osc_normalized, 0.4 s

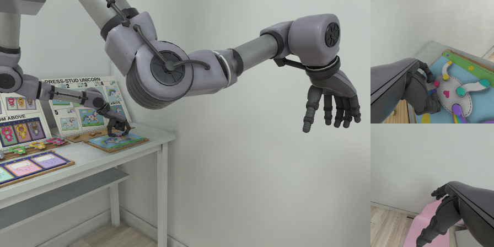R 592 -425 996, 0 0 -100, 100 0 0, 96, tips 15 -12 123, 26 105 124, 5 106 125, -16 106 122, -40 102 103. L 373 388 775, 0 0 -100, -99 -10 0, 16, tips 16 -24 109, 23 -65 110, 5 -45 63, -12 -43 56, -28 -40 51. Base. Camera -8 -731 1143, 54 80 -25, 83 -56 2

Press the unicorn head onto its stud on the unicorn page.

[0.000, 0.000, 0.000, 0.000, 0.000, 0.000, -1.00, 0.000, 0.000, 0.000, 0.000, 0.000, 0.000, 0.000, 0.000, 0.000, 0.000, 0.000, 0.000, 0.000, 0.000, 0.000, -0.042, -0.014, 0.136, 0.000, 0.000, 0.000, 0.56, -0.001, 0.033, 0.002, 0.004, -0.042, 0.003, 0.000, 0.007, 0.031, -0.001, 0.002, 0.019, -0.001, 0.007, 0.019, 0.000, 0.000, 0.000]
